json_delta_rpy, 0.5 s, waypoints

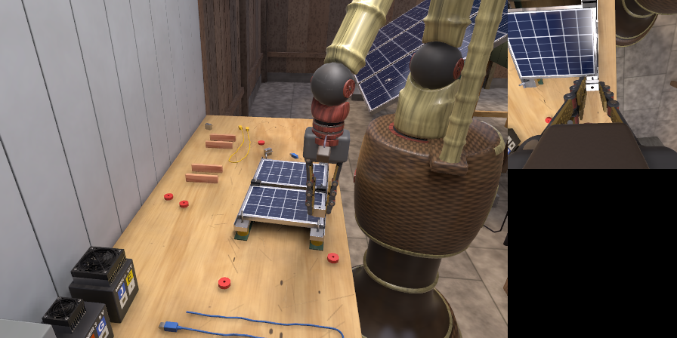R 245 412 117, 1 0 -100, -99 -16 0, 26. Base. Camera 136 1117 584, 32 -82 -47, -93 -36 -1

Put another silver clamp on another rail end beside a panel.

{"arm": {"position": {"x": 0.1, "y": 1.3, "z": -10.6}, "grip": 0.11}, "base": {"forward": 0.2, "left": 0.2, "turn_left": 0.0}}
